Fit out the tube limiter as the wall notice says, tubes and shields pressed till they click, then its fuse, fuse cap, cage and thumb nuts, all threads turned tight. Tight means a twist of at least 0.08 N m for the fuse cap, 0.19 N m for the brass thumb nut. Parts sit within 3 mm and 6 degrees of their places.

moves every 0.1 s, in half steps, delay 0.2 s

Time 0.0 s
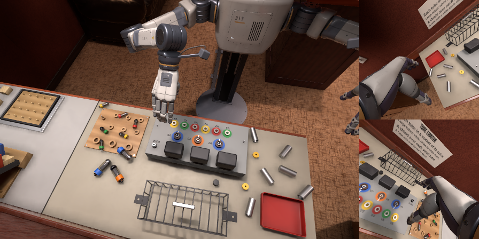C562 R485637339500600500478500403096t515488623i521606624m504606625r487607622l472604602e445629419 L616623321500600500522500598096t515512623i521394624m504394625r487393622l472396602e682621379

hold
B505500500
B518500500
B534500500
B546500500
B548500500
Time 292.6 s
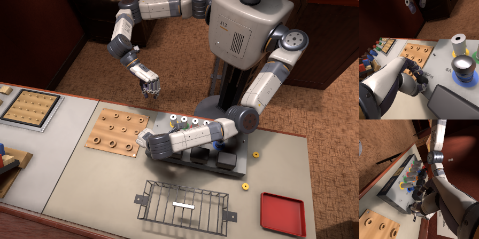C562 R459661368496586448597491478012t515527625i515566625m507543574r490541566l479539559e431634474 L460689325500600500569500428032t517478625i524430626m506431625r490458558l478459553e548655334

Lr500500504l500500503
Ll500500502
Lr500500502
hold
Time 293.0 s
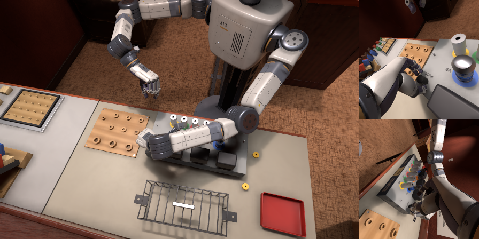C562 R459661368496586448597491478012t515527625i515566625m507543574r490541566l479539559e431634474 L460689324500600500570500428036t515479625i524427626m506427625r490459565l478460558e548655334

Lr500501501l501500501
Lr500501501
hold
L501484496500496500500l500501501
L506456489500490500500
L513430475500474500500e527478472
L522422457500454500500
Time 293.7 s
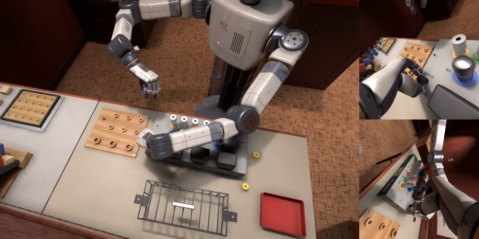C562 R459661368496586448597491478012t515527625i515566625m507543574r490541566l479539559e431634474 L460686324500600500571500430036t515479625i524427626m506427625r490460566l479461560e549654333

L532430441500436500500
L535446434500430500500
L535464434500430500500
L532478435500430500500
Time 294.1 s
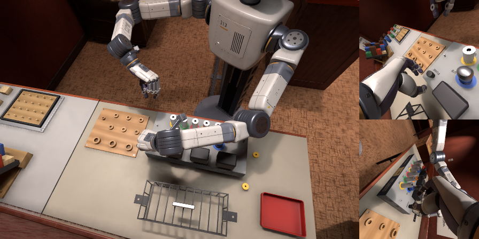C562 R459661368496586448597491478012t515527625i515566625m507543574r490541566l479539559e431634474 L466673314500600499591500460036t515479625i524427626m506427625r490460566l479461560e559652326

L532484437500428500500
L531490439500428500500
L531494439500428500500
L531498439500430500500
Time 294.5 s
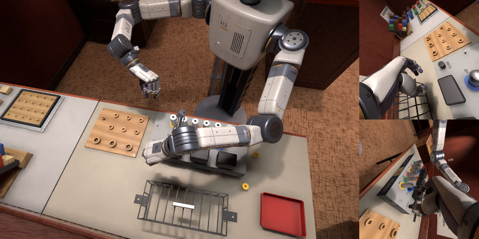C562 R459661368496586448597491478012t515527625i515566625m507543574r490541566l479539559e431634474 L472669302500600500600500505036t515479625i524427626m506427625r490460566l479461560e568653322

L531498439500430500500
L531500439500430500500
L531500439500430500500
L532500437500428500500
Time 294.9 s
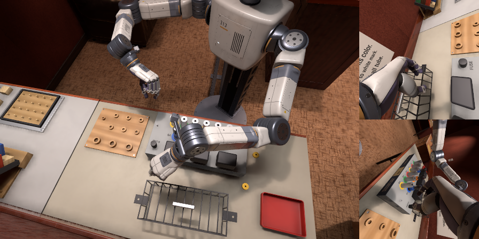C562 R459661368496586448597491478012t515527625i515566625m507543574r490541566l479539559e431634474 L478668290500600500587500549036t515479625i524427626m506427625r490460566l479461560e572653320

L535500434500428500500
L536500430500428500500
L538500425500432500500
L540500421500434500500e485476499
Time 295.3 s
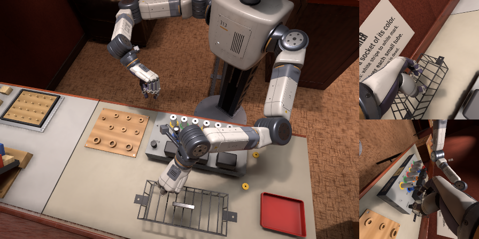C562 R459661368496586448597491478012t515527625i515566625m507543574r490541566l479539559e431634474 L484669278500600500555500583036t515479625i524427626m506427625r490460566l479461560e572652320

L538506426498446499500e487480500
L530516441498460499500e492486499
L517522464498478499500
L508514484500490500500
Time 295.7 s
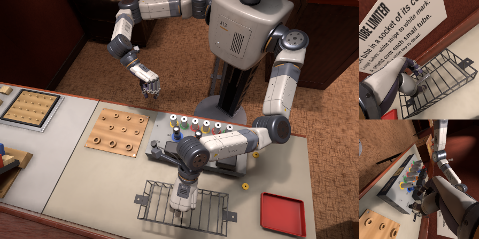C562 R459661368496586448597492478012t515527625i515566625m507543574r490541566l479539559e431634474 L491670264500600500521500598036t515479625i524427626m506427625r490460566l479461560e569648320

hold
hold
hold
hold
L501518498t500496500i500504500m500504500
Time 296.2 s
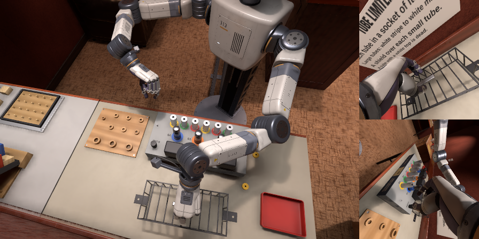C562 R459661368496586448597492478012t515527625i515566625m507543574r490541566l479539559e431634474 L492671262500600500517500599036t515479625i524427626m506427625r490460566l479461560e569648320

L503536497t500495499i499503499m500502499l500500499
L503546497t500497500i500503500m500503500
L503538499t500497500i500502500
L500522500t499500500i500501500l501500500
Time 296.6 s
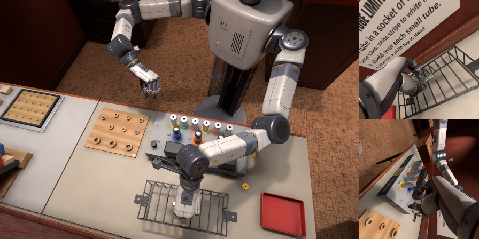C562 R459661368496586448597491478012t515527625i515566625m507543574r490541566l479539559e431634474 L493677262500600500517500599029t516475624i524431625m506430625r490460566l478461559e570651321

Lt500496499i500502499m500502499
Lt500501500i500500501m500501500
Li500499500
hold
Lt500496500i500506500m500505500
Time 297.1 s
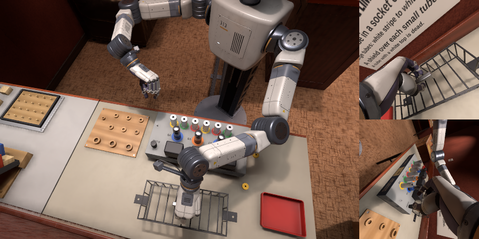C562 R459661368496586448597491478012t515527625i515566625m507543574r490541566l479539559e431634474 L493679262500600500517500599027t515474624i524432625m506432625r490460566l479461559e570653321

Li500504500
Lt500496500i500505500m500505500
Lt500496500i500505500m500505500
Lm500505500
Lt500496500i500505500m500505500
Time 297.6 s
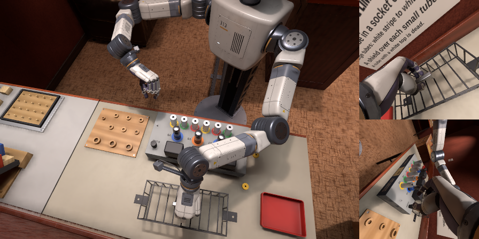C562 R459661368496586448597491478012t515527625i515566625m507543574r490541566l479539559e431634474 L493679262500600500517500599017t515470624i524437625m506438625r490460566l479461559e570652321

Lt500501500i500505500m500505500
Li500506500m501500500
Lt502479493i498510496m500510495r500500499l500499499
Lt505458479i496518491m499518489r500500497l500500498
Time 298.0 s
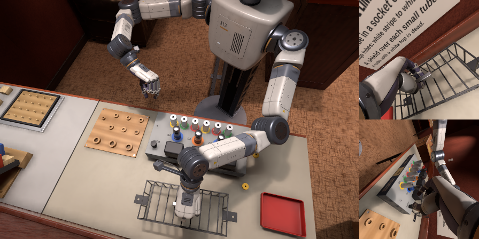C562 R459661368496586448597492478012t515527625i515566625m507543574r490541566l479539559e431634474 L493679262500600500517500599012t515469625i524442626m506442626r490460566l479461559e570652321

Lt508447464i494525485m498525483l500500497
Lr500500497l501500497
L500484500i494526486m500525484r500500497
L500460500i494527485r500500497l501499498
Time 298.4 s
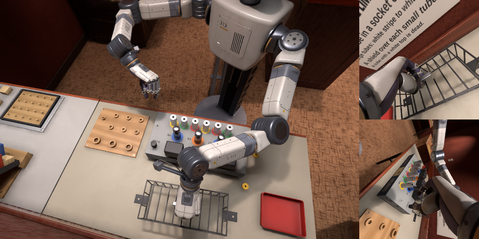C562 R459661368496586448597491478012t515527625i515566625m507543574r490541566l479539559e431634474 L493680262500600500517500599007t515466624i524444625m504444625r490460563l479461557e570653321

L495430509r500500497l500500498
L490404526
L483398547500502500500t508450466m497526483r500499497l500500498
L479402563
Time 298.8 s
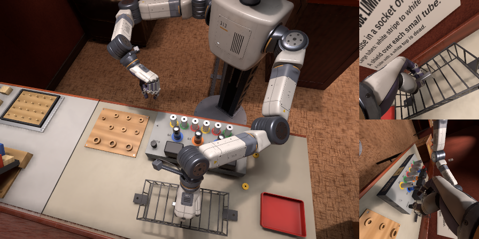C562 R459661368496586449597491478012t515527625i515566625m507543574r490541566l479539559e431634474 L492672262500600500517500599007t515465623i524443625m507443625r490460560l479460554e569648320

L480414572500502500500
L486420580r499499499l500499499e487472502
L498426587502502501500e498478499
L509434593502502501500
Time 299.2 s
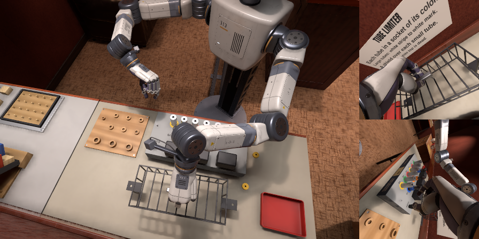C562 R459661368496586448597491478012t515527625i515566625m507543574r490541566l479539559e431634474 L489654274499600499518501598007t516465623i524443625m507443625r490459557l479460552e565642321

L521440595502502501500r500499499l500499499
L529446596501502503500e521478489
L535450596501504503500e545440476
Re500500500 L542454596e566408471
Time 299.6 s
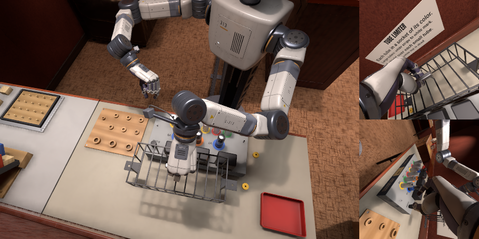C562 R459661368496586448597491478012t515527625i515566625m507543574r490541566l479539559e431634474 L490643292498600500519501598007t516465624i524443625m507443625r490458556l478459551e566640320

L548458596502502501500e566398477
L550460597e560396488
L550464597502502501500e553404496
L548468596e544412503
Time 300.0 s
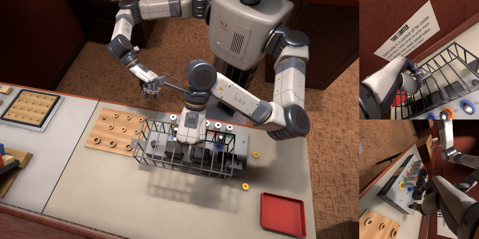C562 R459661368496586448597491478012t515527625i515566625m507543574r490541566l479539559e431634474 L498634310497600499521501598007t516465624i524443625m507443625r490458556l478458551e578622315

L548476596e536424507
L549490599e528432510
L543516586502502501500e527452508
L529550560e526468505
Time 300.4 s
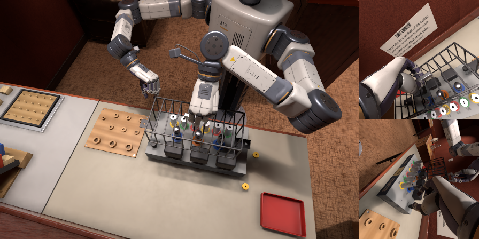C562 R459661368496586448597491478012t515527625i515566625m507543574r490541566l479539559e431634474 L507630328496600499522502598007t516465624i524443625m507443625r490458556l478458551e584607317

L516570531e523482502
L507566511e516486502
L501544503e512488502
L500520500
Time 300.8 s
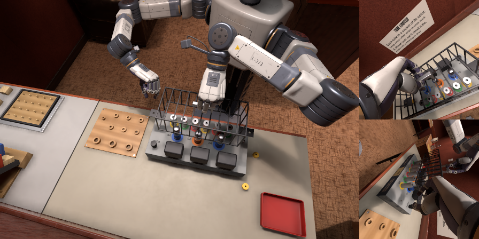C562 R459661368496586448597491478012t515527625i515566625m507543574r490541566l479539559e431634474 L512639339496600499523502597007t516465624i524443625m507443625r490458556l478459551e588603317

hold
hold
hold
hold
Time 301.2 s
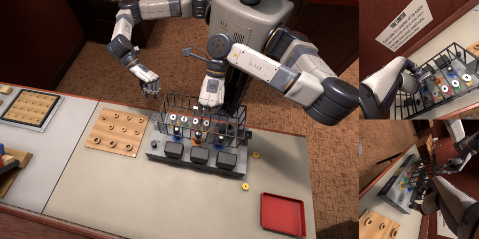C562 R459661368496586448597491478012t515527625i515566625m507543574r490541566l479539559e431634474 L512643339496600500523501597007t516465623i524443625m507443625r490458556l478459551e589602317

L498512499e501494503
L497528497497498501500e503488503
L497540497e500496500
L499542497e497510497
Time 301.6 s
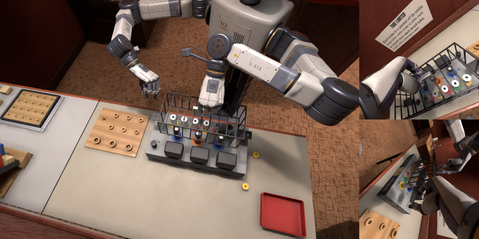C562 R459661368496586448597491478012t515527625i515566625m507543574r490541566l479539559e431634474 L512645339496600500523501597007t516465623i524443625m507443625r490458556l478459551e589601318

L500540500e496518494
L502534501e498518495
L501518503e499508497
L501506503e500502500
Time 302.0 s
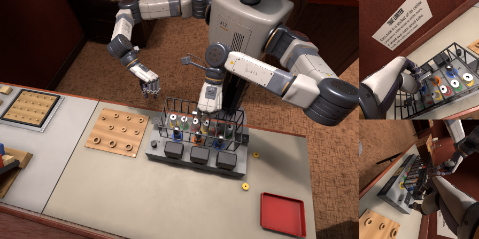C562 R459661368496586448597491478012t515527625i515566625m507543574r490541566l479539559e431634474 L512653338496600499522502598007t516465624i524443625m507443625r490458556l478458551e589604317

hold
hold
hold
hold
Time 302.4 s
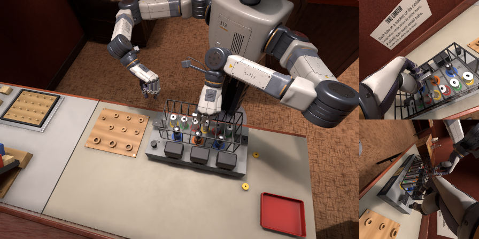C562 R459661368496586448597491478012t515527625i515566625m507543574r490541566l479539559e431634474 L512655338496600499522502598007t516465623i524443625m507443625r490458556l478459551e589604317

L500496500498502499500
hold
L502496501498502499500
L502500501
L502506501
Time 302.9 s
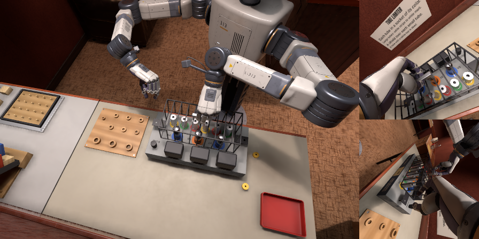C562 R459661368496586448597491478012t515527625i515566625m507543574r490541566l479539559e431634474 L512655338496600498523503597007t516465623i524443625m507443625r490458556l478459551e589604317

L500510500
L500510500
hold
hold
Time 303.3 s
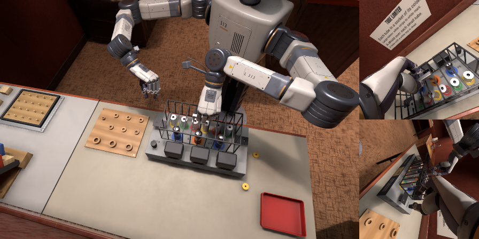C562 R459661368496586448597491478012t515527625i515566625m507543574r490541566l479539559e431634474 L512657338496600498523503597007t516465623i524443625m507443625r490458556l478459551e588605317

hold
hold
hold
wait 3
L499498502
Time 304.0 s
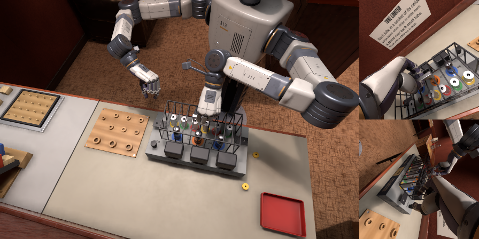C562 R459661368496586448597491478012t515527625i515566625m507543574r490541566l479539559e431634474 L512657338496600498523503597007t516465623i524443625m507443625r490458556l478459551e588605317

L497500501
L497504501498500499500
L495510502499500497500
L495514502498500495500
L495512502
L497508501
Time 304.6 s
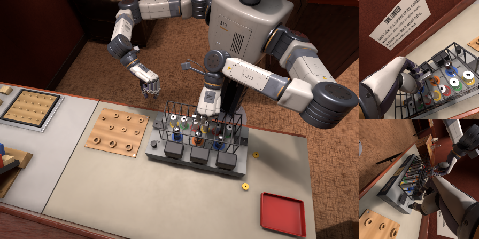C562 R459661368496586448597492478012t515527625i515566625m507543574r490541566l479539559e431634474 L511659338497600497523503597007t516465623i524443625m507443625r490458556l478459551e586606317

L499506502t508451467i494528484r500499500
L499506502
L499506502
L499506502
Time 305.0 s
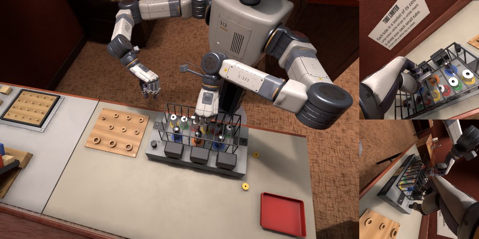C562 R459661368496586448597491478012t515527625i515566625m507543574r490541566l479539559e431634474 L511661338499600496523504597007t516465624i524443625m507443625r490457556l478458551e585607317

hold
L502500501501500498500
hold
hold
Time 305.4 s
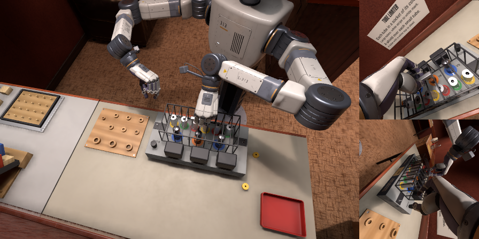C562 R459661368496586448597491478012t515527625i515566625m507543574r490541566l479539559e431634474 L511662338498600496523504597007t516465624i524443625m507443625r490457556l478459551e585607317

L500500500
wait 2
Rt500499500i500502501m500500501
Rt500491502i500512503m499501512
Rt500477502i502525502m498512533
Rt500467499i506532499m497541546
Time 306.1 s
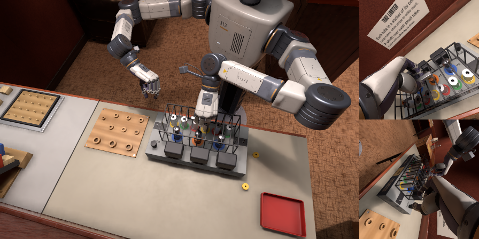C562 R459661368496586448597491478017t515525625i515570627m506543578r490541566l479539559e431634474 L511662338499600497523503597007t516465624i524443625m507443625r490457556l478459551e585607317

Rt500471496i506526496m500559535
Ri506514497m502542515
Rm502525501
hold
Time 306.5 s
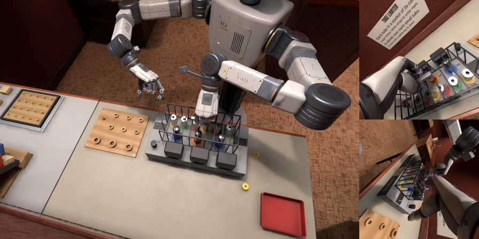C562 R459661368496586448597491478094t515491623i522603625m505597626r490541566l479539559e431634474 L511662338499600497523503597007t516465624i524443625m507443625r490457556l478459551e585607317

hold
Rm500501500
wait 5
L500502500t505460478i495522489m498520488
Lt501485495i498508497m499507497
Lt500501500i500499500m500499500
Lt500503500i500497500m501497500
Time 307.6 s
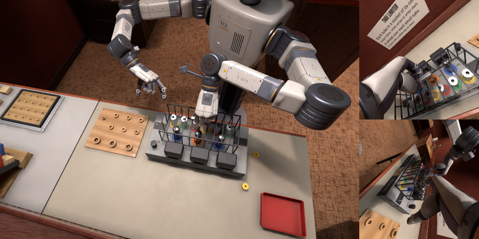C562 R459661368496586448597492478096t515488623i523606624m506606625r490541566l479539559e431634474 L511662338499600497523504597008t516466624i524443625m506443625r490457556l478459551e585607317

Lt500504500i500495500m501496500
Lt500509500i500489500m500489500r500502503l500501504
Li499491500m499491500r500502506l500501503
Lt500504500i499495500m499495500r500500505l501502505
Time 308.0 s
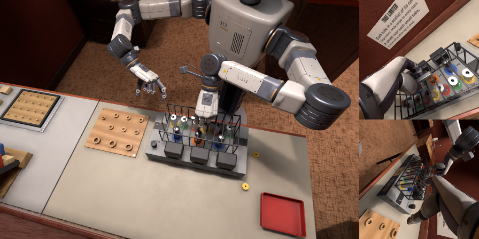C562 R459661368496586448597491478096t515488623i523606624m506606625r490541566l479539559e431634474 L511662338499600497523503597020t516471624i524436626m507437625r490458557l478459552e585607317

R500496500 L500496500r500500503l500500503
R500478500 L500474500500502500500i500501500r500500502l500500503
R500458500 L500450500500508500500r500500502
R500448500 L500432500500522500500r500500502l500500502e533468503
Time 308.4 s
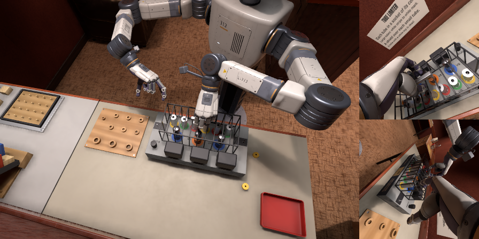C562 R459660368496586448597491478096t515488623i523606624m506606625r490541566l479539559e431634474 L511661339499600497524503597029t516476624i523431626m506432625r490459562l478460557e585607317

R502452501 L500430500503536499500t499499501r500500502e546472502
R502470501 L501438498503536499500l501500501e546478502
L501452498503528499500r500501501
L500472500500516500500r500501501l501501501
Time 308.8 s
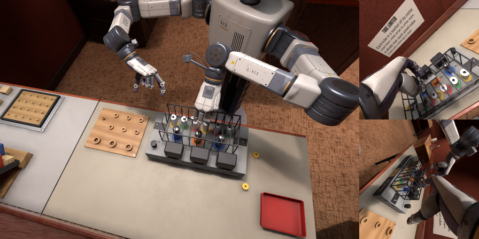C562 R460651368496586448597492478096t515488623i523606624m506606625r490541566l479539559e431630473 L511648339499600498541502591028t515475625i523432625m506432625r490459565l478460559e592601317

R498500499
L500498500
hold
hold
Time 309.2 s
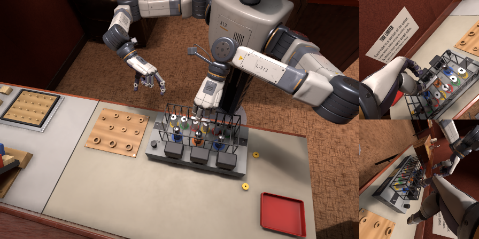C562 R459651368496586448597491478096t515488623i523606624m506606625r490541566l479539559e431630473 L511645339499600498548502588027t515475625i523432625m506432625r490460566l479461560e594601318

B500500501
B500500506
B500500517
B500500529
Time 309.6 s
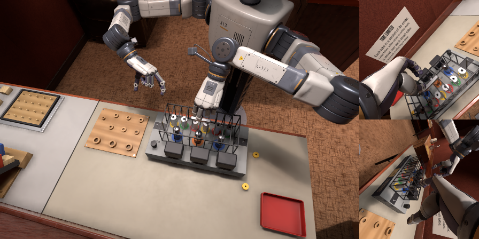C562 R460651367496586448597491479096t515488623i523606624m506606625r490541566l479539559e431630472 L511645338499600498547502588027t515475625i523432625m506432625r490460566l479461560e595601318

B500500541
B500500552
B500500561
B500500568
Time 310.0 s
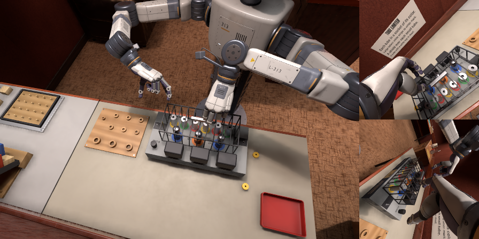C562 R469651356502586448599491490096t515488623i523606624m506606625r490541566l479539559e430630457 L524645333499600498537502593027t515475625i523432625m506432625r490460566l479461560e609601321

B500500575
B500500580
B500500581
B500500583
